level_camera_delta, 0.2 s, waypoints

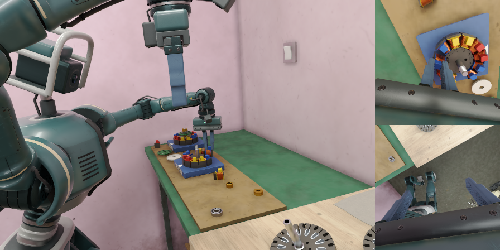R -19 55 469, 0 100 0, 3 0 -100, 110. L 55 360 1116, 0 100 0, -97 0 23, 14. Base. Camera 465, -2 23 97, 100 10 0

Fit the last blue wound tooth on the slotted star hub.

R500500500 L500505500500500500486 B500500500
